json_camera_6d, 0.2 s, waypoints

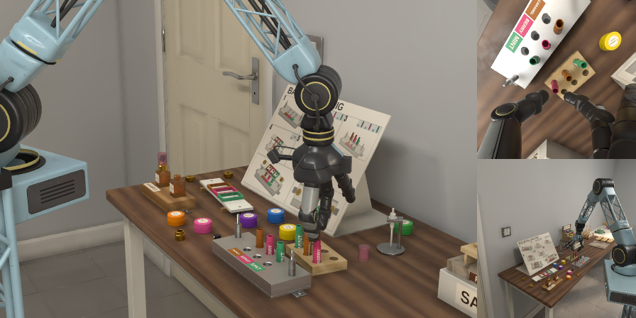R 159 131 1442, 4 93 36, 41 -34 85, 27, tips 0 -26 176, 30 123 159, 0 24 178, -30 124 157. Base. Camera 1452, 0 -96 -30
{"arm": {"position": [0.159, 0.131, 1.442], "rotation": [-0.910, -0.116, 0.397, 0.412, -0.339, 0.846], "gripper": 0.027, "thumb": [0.000, -0.026, 0.176], "index": [0.030, 0.123, 0.159], "middle": [0.000, 0.024, 0.178], "ring": [-0.030, 0.124, 0.157]}, "base": [0.000, 0.000, 0.000]}

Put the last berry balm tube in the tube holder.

{"arm": {"position": [0.158, 0.138, 1.445], "rotation": [-0.910, -0.116, 0.398, 0.413, -0.339, 0.846], "gripper": 0.027, "thumb": [0.000, -0.026, 0.176], "index": [0.030, 0.125, 0.157], "middle": [0.000, 0.025, 0.178], "ring": [-0.030, 0.124, 0.157]}, "base": [0.000, 0.000, 0.000]}
